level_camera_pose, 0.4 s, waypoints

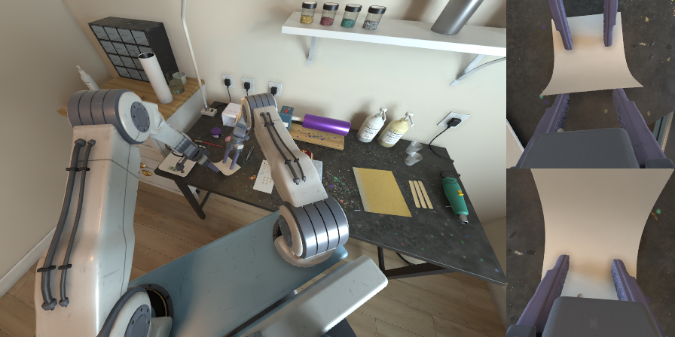R -133 699 552, -36 86 -35, -70 0 71, 48. L -193 641 493, 26 93 27, 71 0 -71, 48. Camera 1475, 0 80 60, 100 0 0
R467675388464586465430500571048 L452660373526593527571500429048

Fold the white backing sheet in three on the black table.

R467675388464587465430500571048 L454661375521596520571500429048
